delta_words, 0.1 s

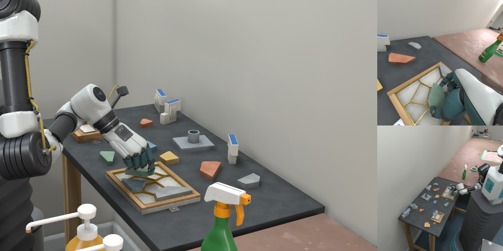R -97 708 1510, 19 95 26, 81 0 -59, 33, tips 15 14 124, 15 79 125, 6 44 65, -10 42 58, -22 41 52. Camera 764, 2 36 93, 100 -4 0

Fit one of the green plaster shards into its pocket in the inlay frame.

R away 2 close 15t501508499i501493499m500500500r500500500l500500500
